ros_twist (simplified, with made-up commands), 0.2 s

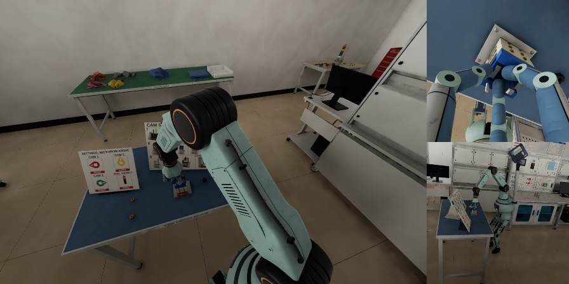R 490 96 93, 0 0 -100, -28 -96 0, 13, tips 0 -16 147, 11 8 146, -11 8 146. Base. Camera 41 164 748, 61 -41 -68, -56 -83 0

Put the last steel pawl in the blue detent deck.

twist: {linear: {x: 0.000, y: 0.000, z: 0.000}, angular: {x: 0.00, y: 0.00, z: 0.00}}
gripper: {position: 0.022}
thumb: {thumb_x: 0.000, thumb_y: 0.000, thumb_z: 0.000}
index: {index_x: 0.007, index_y: 0.001, index_z: 0.000}
middle: {middle_x: -0.010, middle_y: 0.003, middle_z: -0.001}
cmd_vel: {linear: {x: 0.000, y: 0.000}, angular: {z: 0.00}}
